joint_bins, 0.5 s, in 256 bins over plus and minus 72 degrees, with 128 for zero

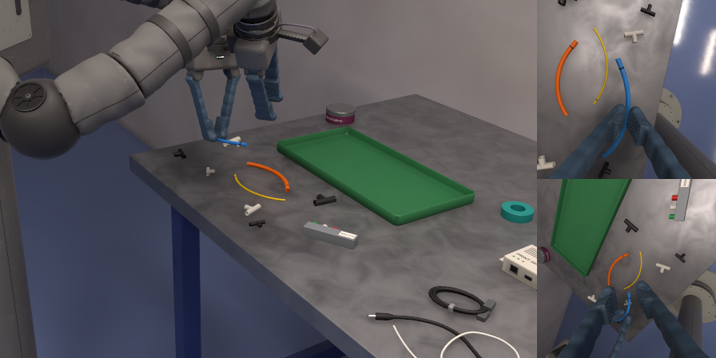R joints 72 18 -52 85 -136 117 21, 576 11 1055, 0 47 -88, 0 -88 -47, 26. L joints 70 38 -69 119 -141 116 -1, 453 98 952, 7 -16 -99, -63 -77 7, 3. Camera 869 -1079 1446, -23 88 -42, 96 27 3

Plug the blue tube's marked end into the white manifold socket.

127 121 126 125 126 124 132 53 109 129 154 120 132 107 142 0
